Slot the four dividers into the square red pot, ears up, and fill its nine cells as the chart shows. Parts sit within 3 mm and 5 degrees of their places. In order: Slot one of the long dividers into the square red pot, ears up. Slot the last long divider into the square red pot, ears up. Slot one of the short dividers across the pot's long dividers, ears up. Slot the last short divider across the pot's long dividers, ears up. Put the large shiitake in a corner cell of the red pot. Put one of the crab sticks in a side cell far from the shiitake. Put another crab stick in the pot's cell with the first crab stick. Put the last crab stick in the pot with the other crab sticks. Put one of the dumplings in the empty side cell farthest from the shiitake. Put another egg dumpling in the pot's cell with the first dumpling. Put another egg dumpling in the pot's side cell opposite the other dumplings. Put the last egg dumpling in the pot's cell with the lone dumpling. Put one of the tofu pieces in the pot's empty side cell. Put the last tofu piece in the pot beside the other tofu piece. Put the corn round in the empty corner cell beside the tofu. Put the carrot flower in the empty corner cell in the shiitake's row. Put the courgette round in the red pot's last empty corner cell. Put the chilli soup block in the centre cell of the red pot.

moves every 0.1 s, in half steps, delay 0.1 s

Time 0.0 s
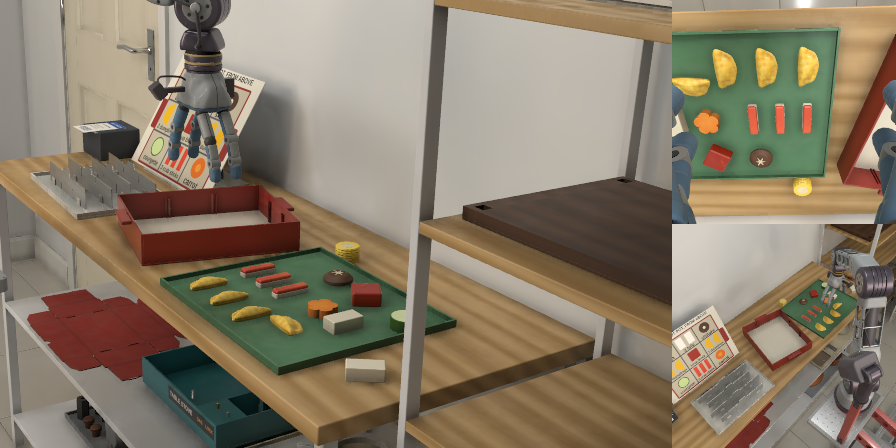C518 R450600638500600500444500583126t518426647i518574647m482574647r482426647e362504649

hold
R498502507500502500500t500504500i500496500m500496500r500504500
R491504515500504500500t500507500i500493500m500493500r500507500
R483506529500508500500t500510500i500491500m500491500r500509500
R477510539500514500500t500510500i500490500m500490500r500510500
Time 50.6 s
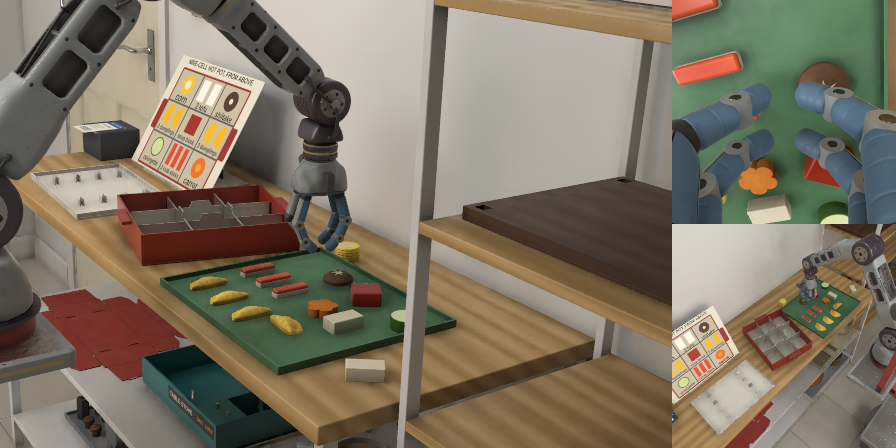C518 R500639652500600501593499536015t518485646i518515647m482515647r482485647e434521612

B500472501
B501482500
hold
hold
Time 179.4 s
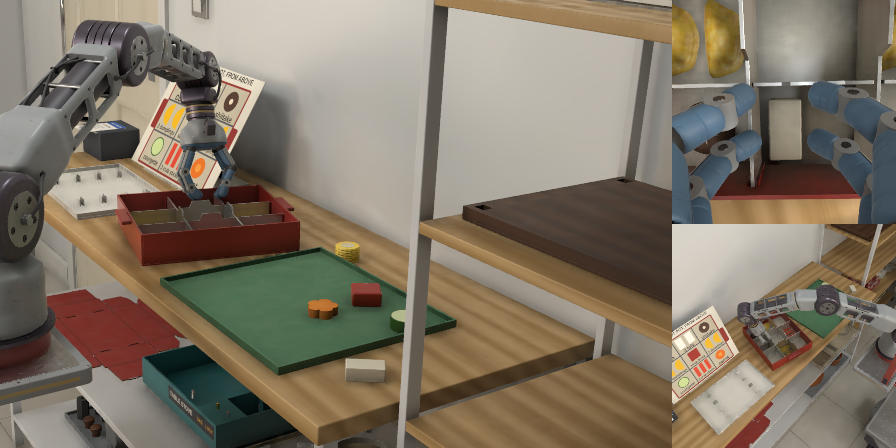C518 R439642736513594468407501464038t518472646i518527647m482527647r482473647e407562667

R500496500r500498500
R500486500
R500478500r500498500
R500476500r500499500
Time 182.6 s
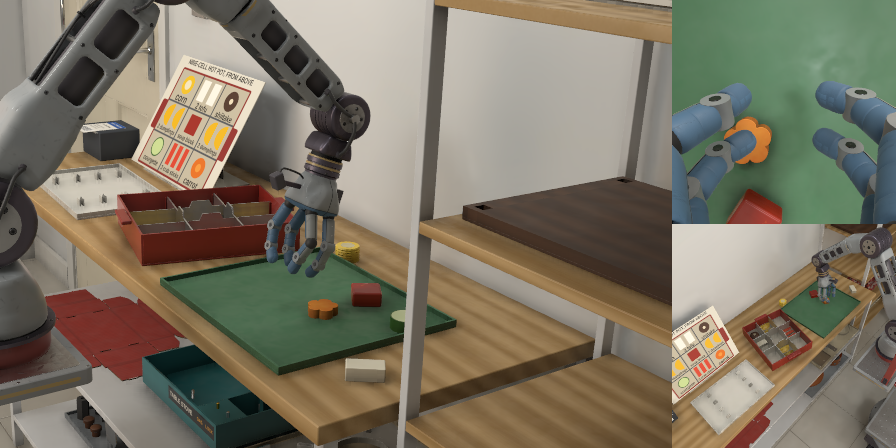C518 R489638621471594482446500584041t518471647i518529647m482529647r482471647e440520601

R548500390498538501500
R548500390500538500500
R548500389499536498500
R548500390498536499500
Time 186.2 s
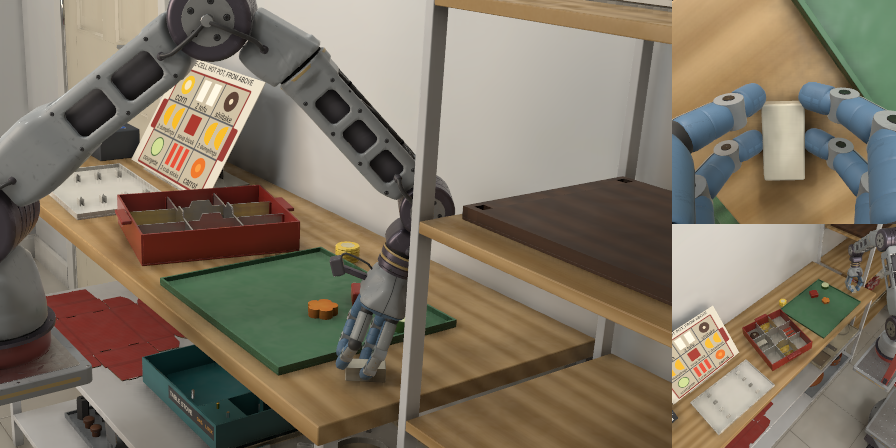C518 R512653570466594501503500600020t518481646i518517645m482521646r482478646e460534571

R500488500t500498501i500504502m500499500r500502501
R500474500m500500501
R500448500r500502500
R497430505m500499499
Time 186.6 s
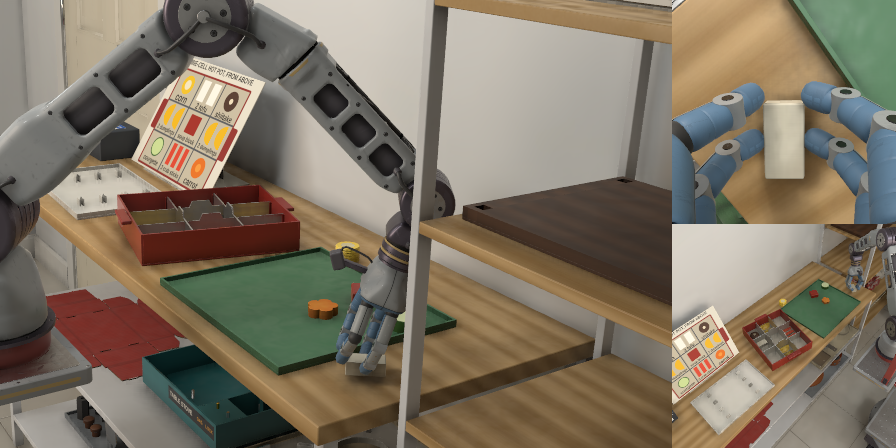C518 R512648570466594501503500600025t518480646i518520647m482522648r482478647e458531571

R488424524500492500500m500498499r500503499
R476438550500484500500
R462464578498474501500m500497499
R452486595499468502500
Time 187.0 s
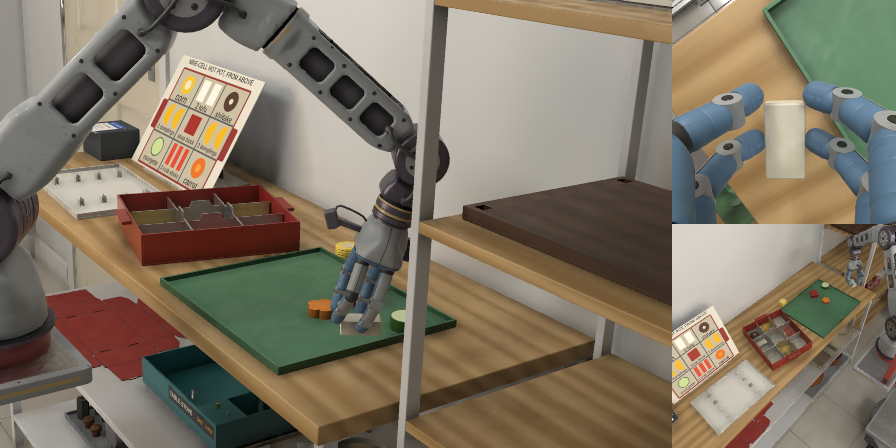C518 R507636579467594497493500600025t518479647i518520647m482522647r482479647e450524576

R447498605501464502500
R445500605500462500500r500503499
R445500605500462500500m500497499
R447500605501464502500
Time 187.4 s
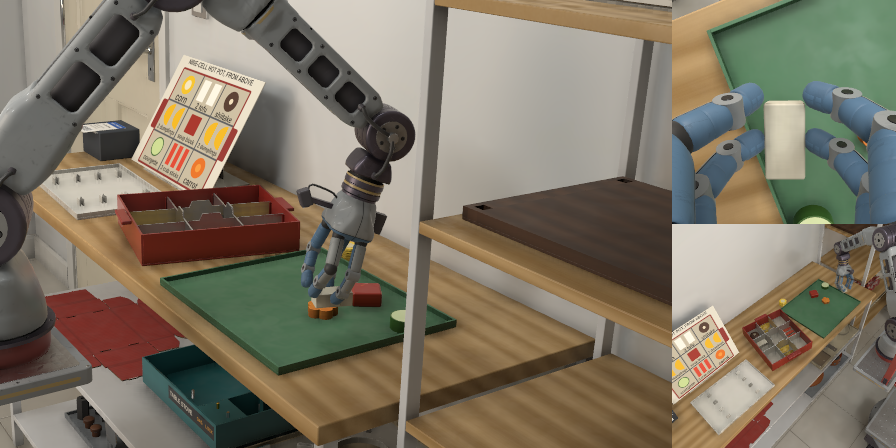C518 R498636597468594489470501595025t518479647i518521647m482522647r482479647e445520586

R447498605502464501500m500496499r500503499
R447500605502464499500
R445500605500464500500
R447500605500464500500
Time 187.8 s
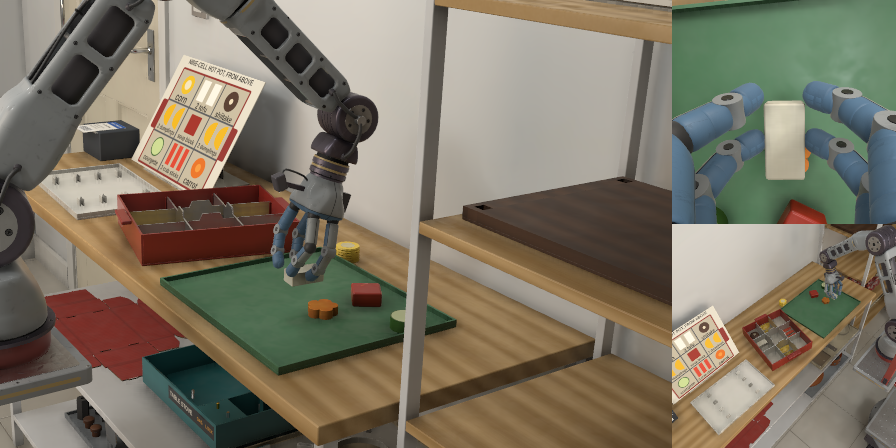C518 R486636621472594480444501583025t518479647i518521647m482522647r482479647e437518600

R445500605501464502500r500504499
R447500605502466501500m500496499
R447500605502466499500
R447500605500464500500
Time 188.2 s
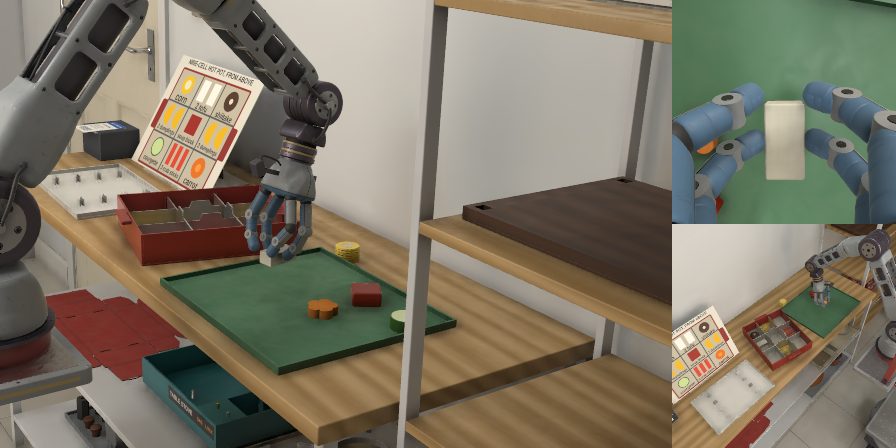C518 R476636639477594475428501569025t518479647i518521647m482521647r482479647e432518609

R445500605500464500500
R447502605501464502500m500495499r500504498
R445498605502464501500
R447500605502464499500
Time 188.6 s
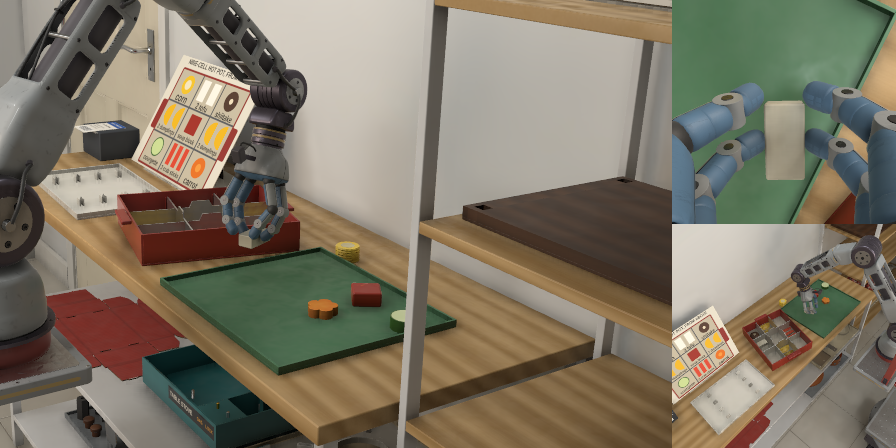C518 R464636663485594469411501545025t518479647i518521647m482521647r482479646e424521624

R444500603500464500500r500504499
R446502603500464500500
R445500605501464502500
R447500605501464502500
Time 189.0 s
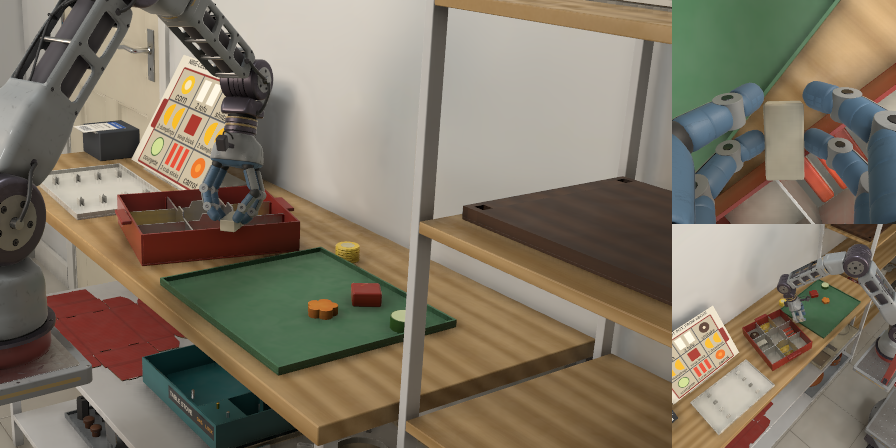C518 R453635684493594466402501521025t518479647i518521647m482521647r482479646e418527636

R447500605500464500500
R444500603502464499500
R444500603502464499500
R447502605500464500500
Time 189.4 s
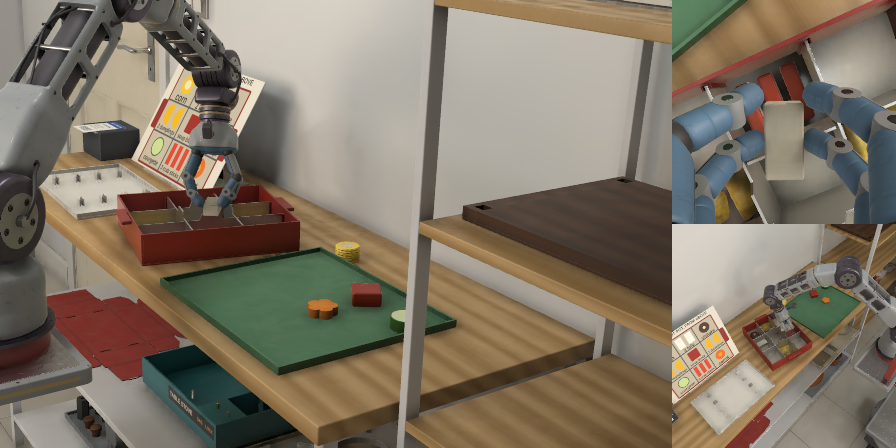C518 R444635703501594465400501499025t518479647i518521647m482521647r482479646e412532645

R447502605500464500500r500505500
R446500601502466501500
R452500587502470501500
R462500570500476500500
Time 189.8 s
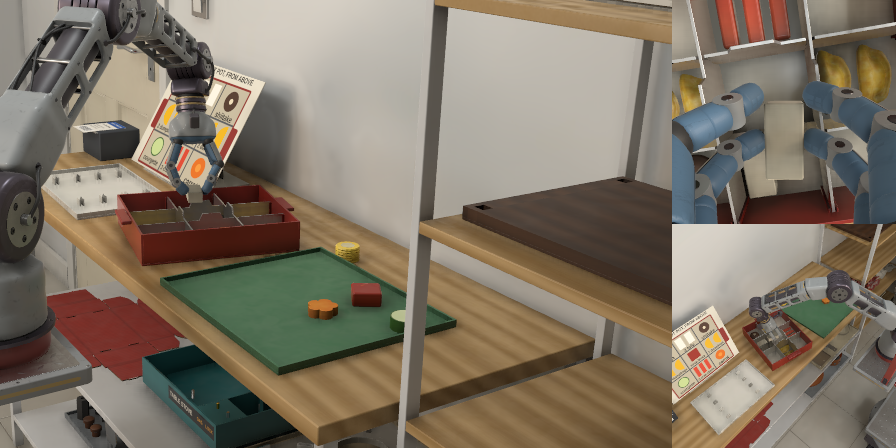C518 R433635723509594467403500475025t518479647i518521647m482521647r482479647e405543657

R477500547500484500500m500496499
R487500528502490499500r500505498
R495500512
R497500503500498500500
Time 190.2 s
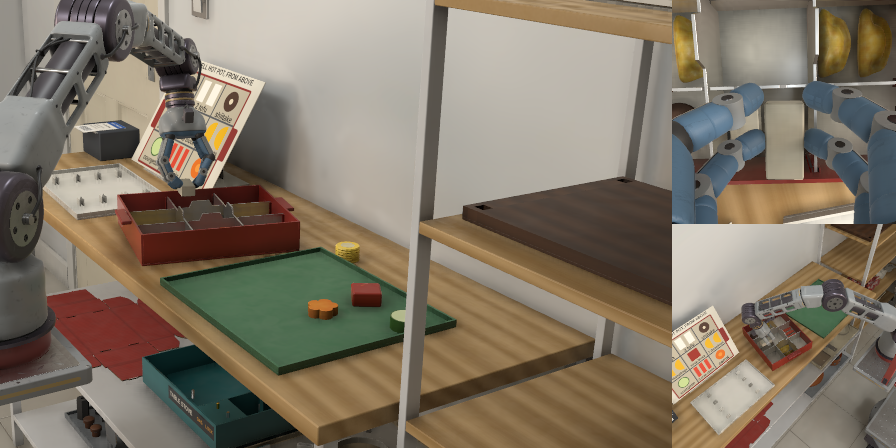C518 R428636732513594468407501465025t518479647i518521647m482521647r482480647e401551663

hold
hold
R500518500
R500534500
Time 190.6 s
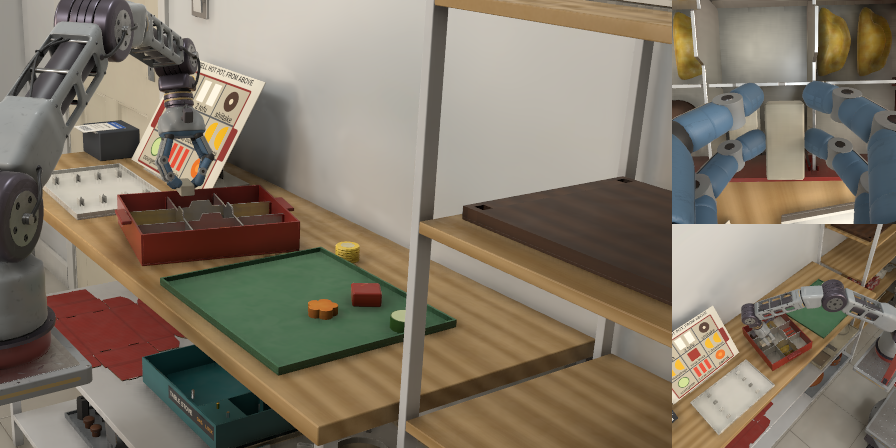C518 R428636732513594468407500464025t518479647i518521647m482521647r482480647e401551663

R500538500500498500500r500504499
R500526500
R500514500
hold
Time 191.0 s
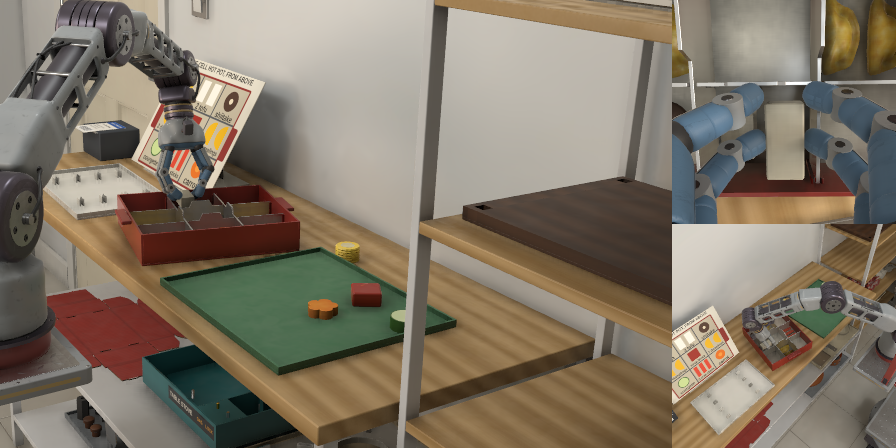C518 R428643732513594468407500463025t518479647i518521647m482521647r482480647e401554665

hold
Rr500503498
hold
Rt500497500i500503500m500499499r500500499
Rt500493500i500507500m500504499r500496499
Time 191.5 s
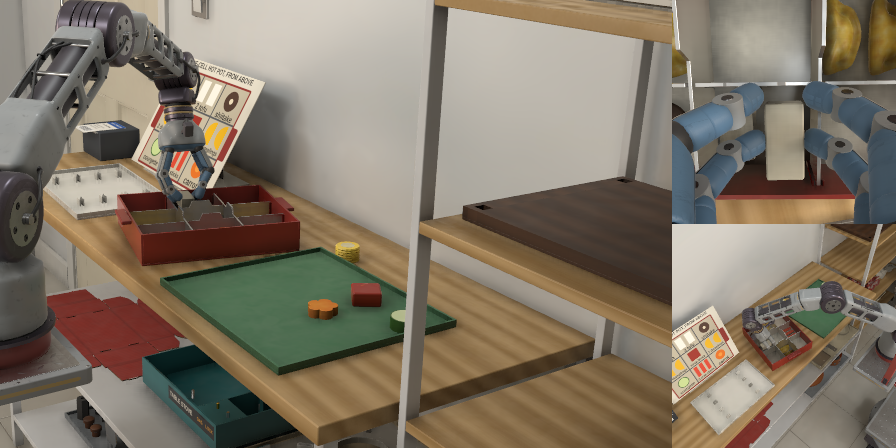C518 R428642732513594468407500464025t518479647i518521647m482521647r482479646e401554665

Rt500493500i500507500m500506499r500493499
Rm500507499r500493500
Rm500505501
Rr500498501
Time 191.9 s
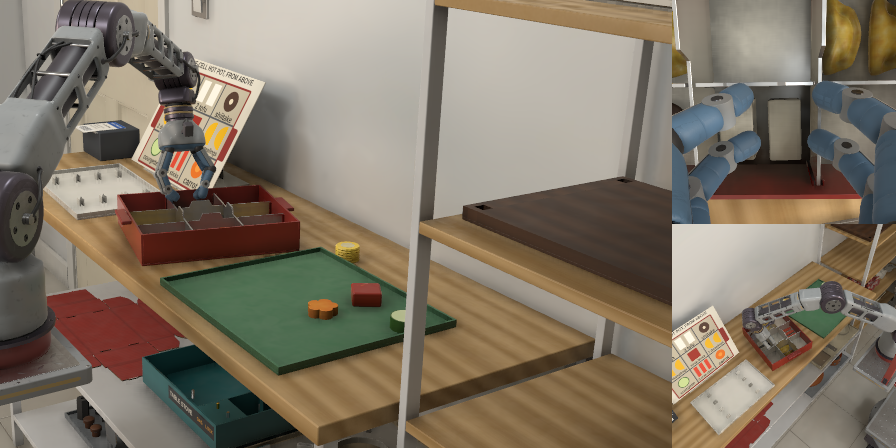C518 R428642732513594468407500464040t518472647i518528647m482527646r482472645e401554665

R500496500
R500486500
R500478500
R500476500
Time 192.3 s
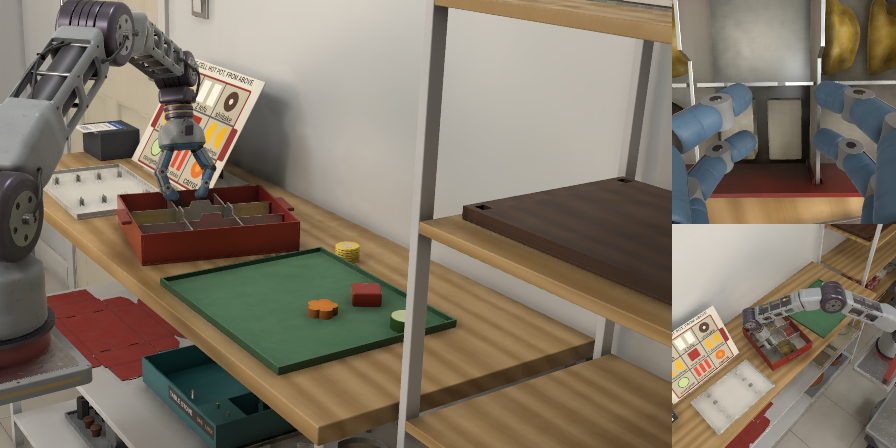C518 R428641732513594468407500464040t518472647i518528647m482529647r482471646e401553664

R500484500
R500492500
hold
hold
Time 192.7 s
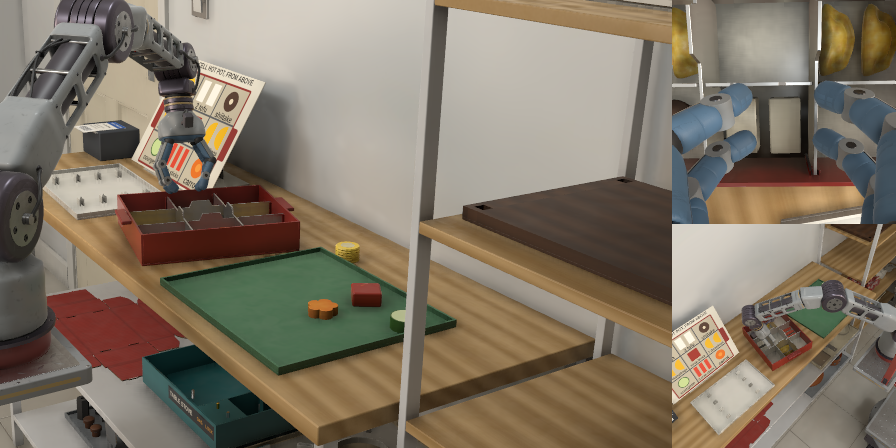C518 R428638732513594468407500463040t518472647i518528647m482529647r482471646e401552664

hold
R513500495502506499500t500497500i500503500m500502500r500498500
R528500487503512497500
R551500474506522498500t500498500
R566502468508530498500
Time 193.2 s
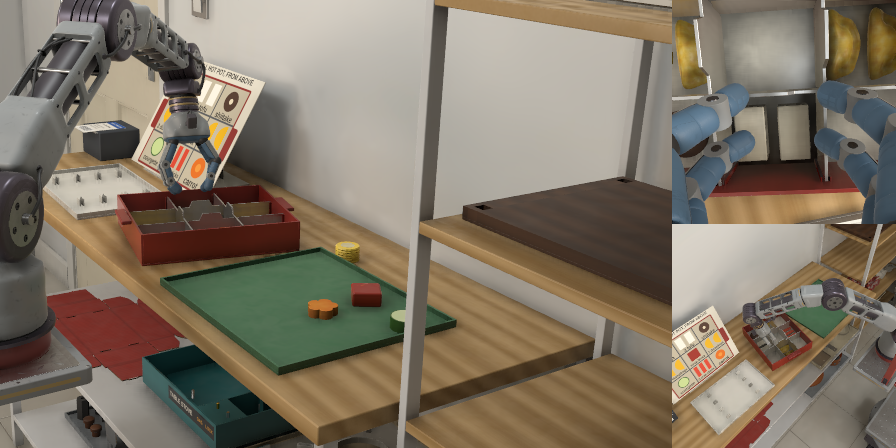C518 R432638730512594469405502469045t518469647i518530647m482530647r482470646e403551663

R579502461510536497500
R581500461512538497500
R583500460512538497500
R583500460509538496500
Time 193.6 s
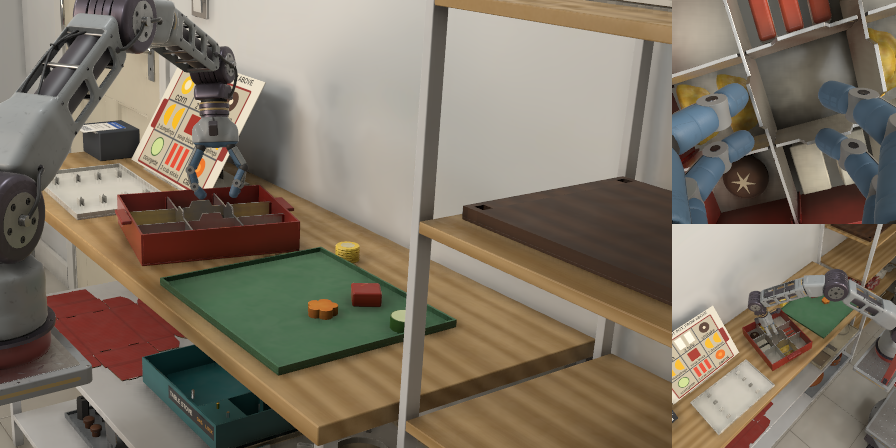C518 R447638723506596473400505494046t518469647i518531647m482531647r482469646e411546657

R581502461509536496500
R583500460510536497500
R582500458510536497500
R582502458510538497500
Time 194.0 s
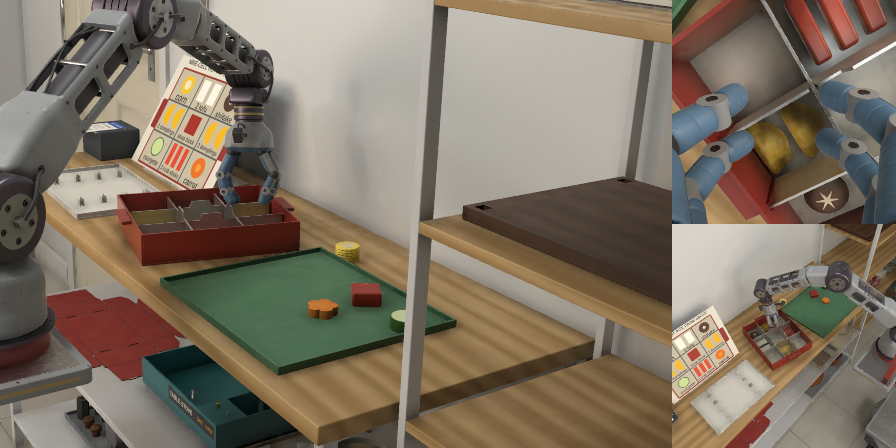C518 R464638715502598479402506520046t518469647i518531647m482531647r482469646e421543651

R580502459511538495500
R583502460511538495500
R583502460509536496500
R583500460510536497500
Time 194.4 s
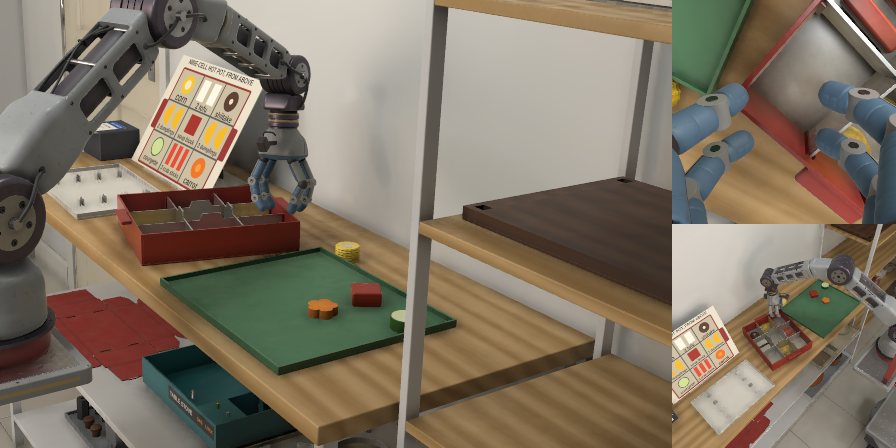C518 R480639707500599486411506545046t518469647i518531647m482531647r482469646e429542644

R581500461510536497500
R580500459510538497500
R580502459509538496500
R581502461511536495500
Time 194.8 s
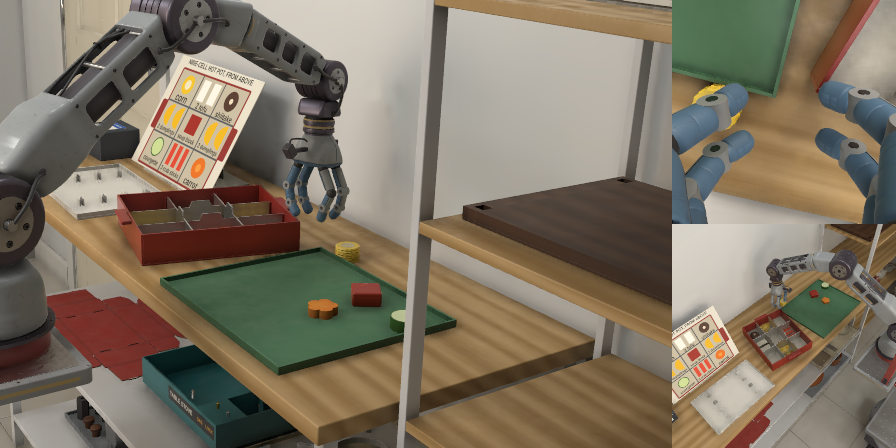C518 R499639698499600493428504569046t518469647i518531647m482531647r482469646e440543637

R571502465509532496500
R558502470508526498500
R538502480506518498500
R524500488504512499500
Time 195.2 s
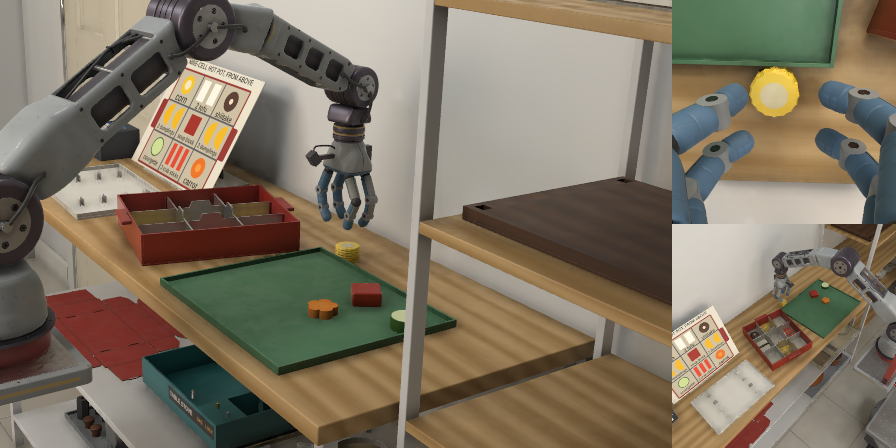C518 R510639692499600499442501581046t518469647i518531647m482531647r482469646e445544633

R511498495
hold
hold
hold
R496524501
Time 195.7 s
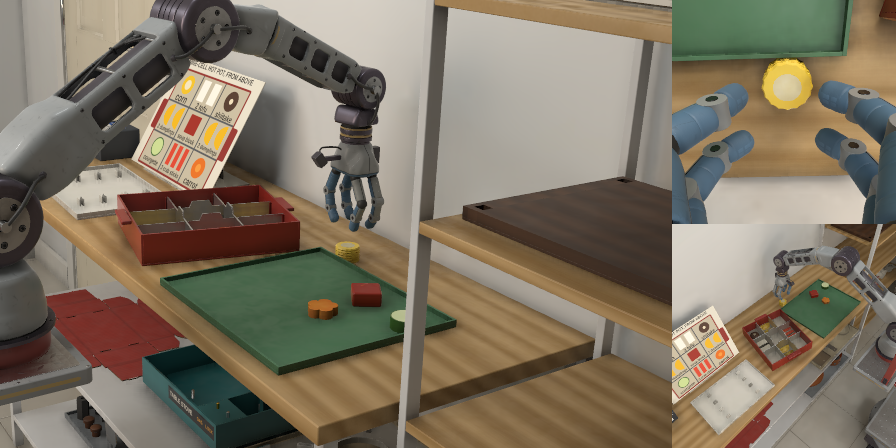C518 R512639691500600500445500583046t518469647i518531647m482531647r482469646e447544632

R492548502
R492556502
R496544499
R499538498
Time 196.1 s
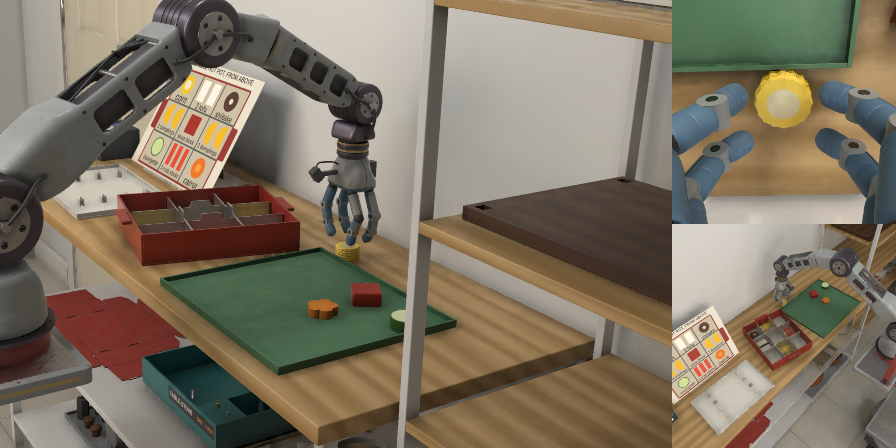C518 R511649692500600500444500583046t518469647i518531647m482531647r482469646e448547633

R500532500
R500520500
hold
hold
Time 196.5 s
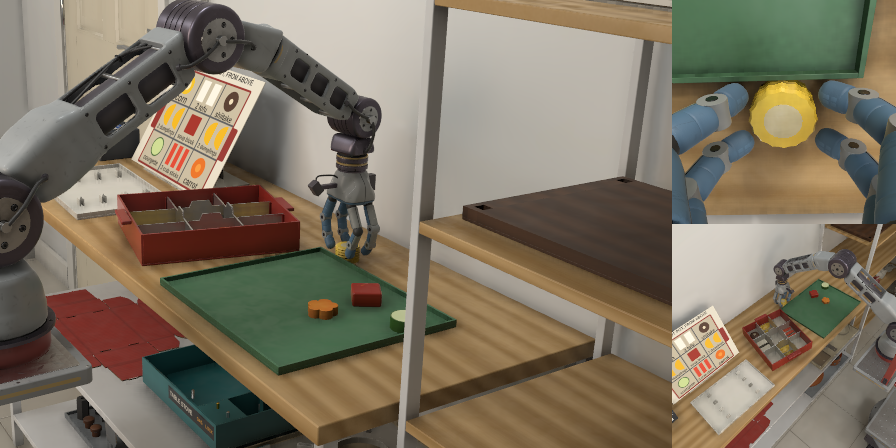C518 R511653692500600500444500583046t518469647i518531647m482531647r482469646e449549634

hold
Rt500503500i500496500m500496500r500503500
Rt500507500i500493500m500493500r500506500
Rt500510500i500495500m500495500r500509500
Rt500505500i500495500m500495500r500504500
Rt500504500i500495500m500495500r500504500
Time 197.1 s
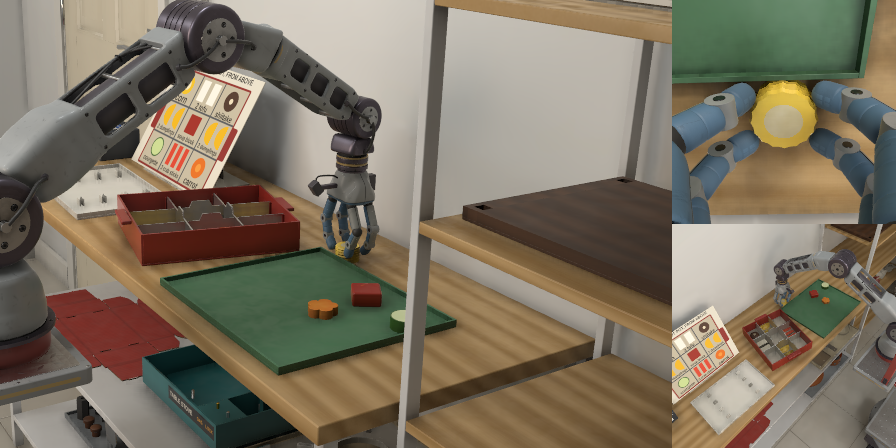C518 R511653692500600500444500583034t518476647i518526647m482525647r482475646e449549634

Ri500497499m500497499r500501500
Rt500503499
Rt500502499m500499499
hold
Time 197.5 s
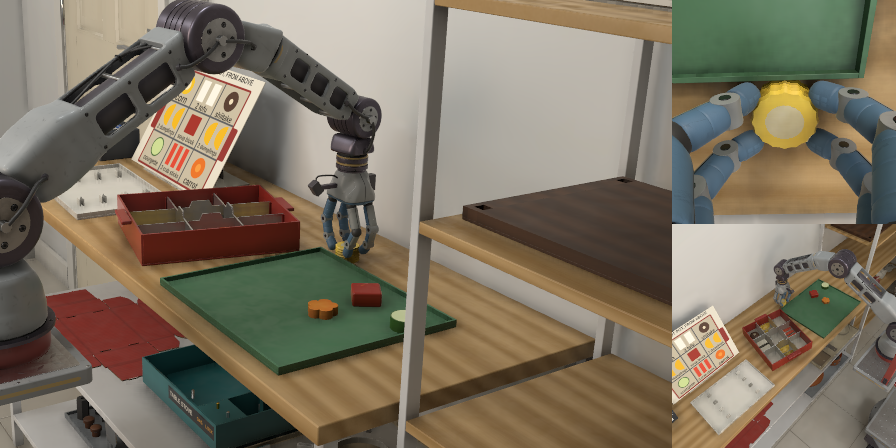C518 R511653692500600500444500583031t519477647i518525647m482524647r482477646e449549634

hold
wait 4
R500494500
R500484500
R500464500
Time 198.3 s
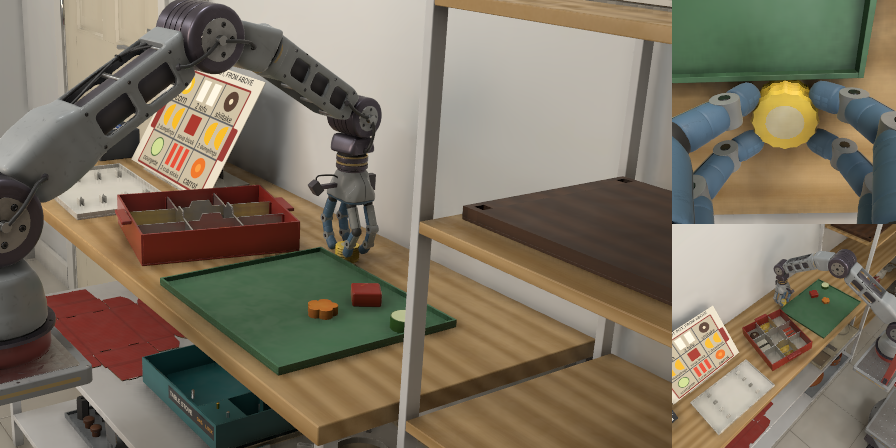C518 R511652692500600500444500583031t519477647i518525647m482524646r482477646e448548634

R500440500
R490426503500504500500
R476428510500510500500
R453448518500518500500
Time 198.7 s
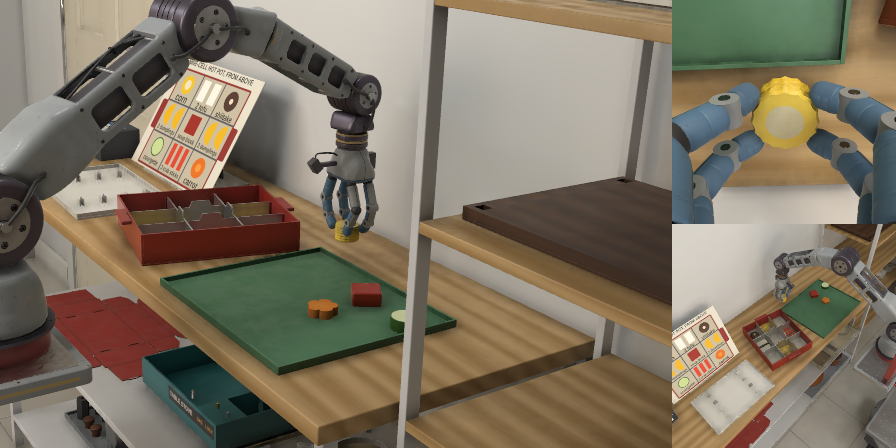C518 R510640692500600500446500584031t519477647i518525646m482524646r482477646e446544632

R430472526500530500500
R415490530500536500500
R411498531498540501500
R410500534500540500500
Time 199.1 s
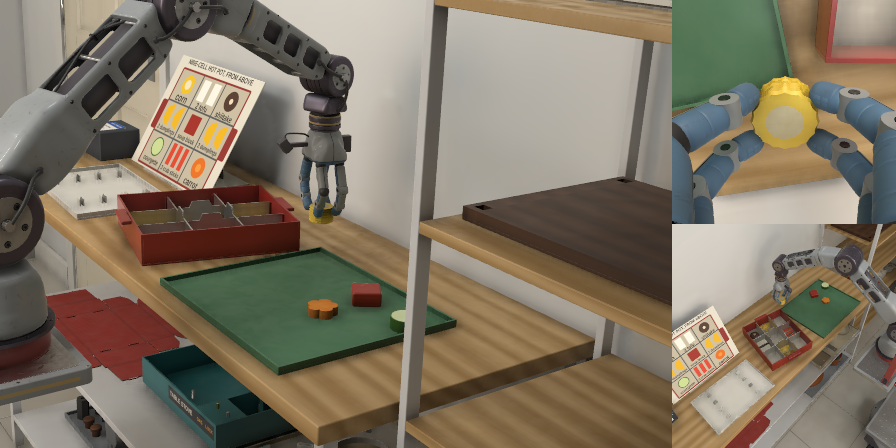C518 R494635698500600500468500595031t519477647i518525646m482524646r482477646e435535633

R410500534500538500500
R410500534500538500500
R410500534501540502500
R408500534501540502500
